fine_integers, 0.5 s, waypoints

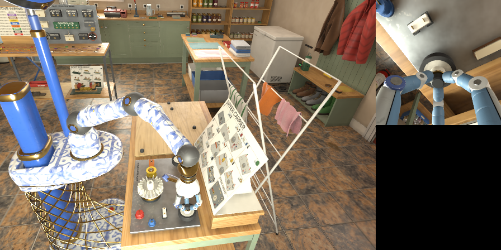R 507 -410 75, 2 -3 -100, 88 48 0, 19, tips 0 -18 146, 13 8 146, -16 9 146. Base. Camera 387 -970 837, 16 82 -56, 99 -17 4
50709,-40980,7474,15926,26747,-259,1855,0,-1757,14582,1343,849,14553,-1589,922,14634,0,0,0

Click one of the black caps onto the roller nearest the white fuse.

50679,-40985,7368,15935,26772,-262,2280,0,-1953,14513,1578,970,14438,-1740,1051,14505,3,-7,1
